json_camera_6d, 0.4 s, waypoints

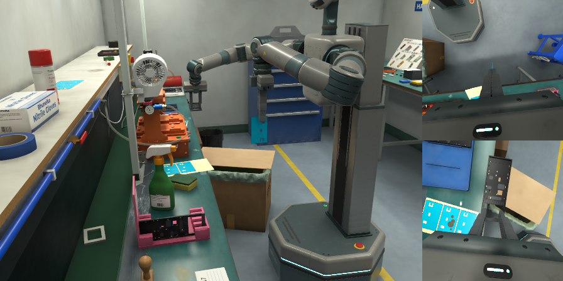R -90 -193 2231, -1 79 61, 99 -7 10, 35. L 189 -83 1406, 4 94 33, 13 33 -94, 0. Base. Camera 632, -3 -94 -33
{"right": {"position": [-0.090, -0.193, 2.231], "rotation": [-0.122, -0.604, 0.788, 0.993, -0.069, 0.100], "gripper": 0.035}, "left": {"position": [0.189, -0.083, 1.406], "rotation": [0.991, -0.077, 0.111, 0.130, 0.326, -0.936], "gripper": 0.000}, "base": [0.000, 0.000, 0.000]}

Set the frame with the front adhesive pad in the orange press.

{"right": {"position": [-0.091, -0.191, 2.233], "rotation": [-0.129, -0.603, 0.788, 0.992, -0.076, 0.105], "gripper": 0.042}, "left": {"position": [0.187, -0.084, 1.407], "rotation": [0.991, -0.079, 0.110, 0.130, 0.325, -0.937], "gripper": 0.000}, "base": [0.000, 0.000, 0.000]}
